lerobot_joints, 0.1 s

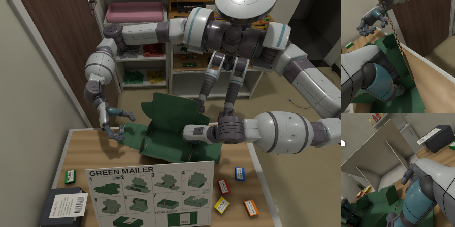R joints 88 76 -55 103 146 -38 6, 730 -286 91, -15 93 -34, 99 16 -1, 56, tips 25 11 145, 24 111 141, 7 62 113. L joints 128 43 -88 111 107 -57 -13, 652 -7 49, -15 -4 -99, -19 98 -1, 0, tips 22 -48 153, 26 -64 155, 9 -56 78. Torso joints 240. Base. Camera 1091 73 818, -56 -24 -79, -40 91 1
{"right_j1.pos": 88.0, "right_j2.pos": 75.5, "right_j3.pos": -54.9, "right_j4.pos": 102.8, "right_j5.pos": 146.2, "right_j6.pos": -38.1, "right_j7.pos": 6.2, "right_grip.pos": 47, "right_thumb_x.pos": 24.5, "right_thumb_y.pos": 10.7, "right_thumb_z.pos": 145.0, "right_index_x.pos": 23.8, "right_index_y.pos": 111.1, "right_index_z.pos": 140.8, "right_middle_x.pos": 7.2, "right_middle_y.pos": 62.4, "right_middle_z.pos": 112.9, "left_j1.pos": 127.8, "left_j2.pos": 43.2, "left_j3.pos": -87.6, "left_j4.pos": 110.6, "left_j5.pos": 107.3, "left_j6.pos": -57.3, "left_j7.pos": -13.3, "left_grip.pos": 0, "left_thumb_x.pos": 22.0, "left_thumb_y.pos": -47.8, "left_thumb_z.pos": 152.8, "left_index_x.pos": 25.7, "left_index_y.pos": -64.1, "left_index_z.pos": 154.7, "left_middle_x.pos": 8.7, "left_middle_y.pos": -55.7, "left_middle_z.pos": 78.2, "t1.pos": 240.4, "forward.pos": 0.0, "left.pos": 0.0, "turn_left.pos": 0.0}

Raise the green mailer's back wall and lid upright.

{"right_j1.pos": 88.0, "right_j2.pos": 75.5, "right_j3.pos": -54.9, "right_j4.pos": 102.7, "right_j5.pos": 146.1, "right_j6.pos": -38.2, "right_j7.pos": 6.2, "right_grip.pos": 100, "right_thumb_x.pos": 19.9, "right_thumb_y.pos": -41.7, "right_thumb_z.pos": 133.4, "right_index_x.pos": 29.0, "right_index_y.pos": 155.7, "right_index_z.pos": 132.4, "right_middle_x.pos": 5.6, "right_middle_y.pos": 148.9, "right_middle_z.pos": 136.0, "left_j1.pos": 127.7, "left_j2.pos": 43.2, "left_j3.pos": -87.7, "left_j4.pos": 110.6, "left_j5.pos": 107.0, "left_j6.pos": -57.3, "left_j7.pos": -13.5, "left_grip.pos": 0, "left_thumb_x.pos": 25.0, "left_thumb_y.pos": -76.6, "left_thumb_z.pos": 140.7, "left_index_x.pos": 30.1, "left_index_y.pos": -36.9, "left_index_z.pos": 141.6, "left_middle_x.pos": 8.7, "left_middle_y.pos": -55.8, "left_middle_z.pos": 78.1, "t1.pos": 240.3, "forward.pos": 0.0, "left.pos": 0.0, "turn_left.pos": 0.0}
